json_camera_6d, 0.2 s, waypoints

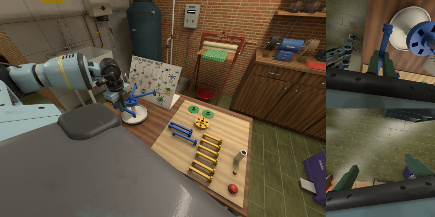R 517 223 94, 0 71 70, 15 -69 71, 110. L -203 -1 603, 1 72 69, 51 -60 62, 11. Base. Head 39 44. Camera 1424, 0 -72 -69
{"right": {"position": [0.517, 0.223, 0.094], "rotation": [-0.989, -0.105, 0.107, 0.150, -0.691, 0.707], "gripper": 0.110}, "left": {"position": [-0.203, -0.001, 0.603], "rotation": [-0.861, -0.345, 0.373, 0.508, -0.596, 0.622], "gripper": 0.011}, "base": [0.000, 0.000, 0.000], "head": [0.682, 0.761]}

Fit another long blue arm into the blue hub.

{"right": {"position": [0.517, 0.223, 0.094], "rotation": [-0.989, -0.099, 0.113, 0.150, -0.698, 0.701], "gripper": 0.110}, "left": {"position": [-0.272, -0.065, 0.634], "rotation": [-0.862, -0.345, 0.371, 0.506, -0.593, 0.626], "gripper": 0.000}, "base": [-0.001, 0.000, 0.000], "head": [0.680, 0.760]}
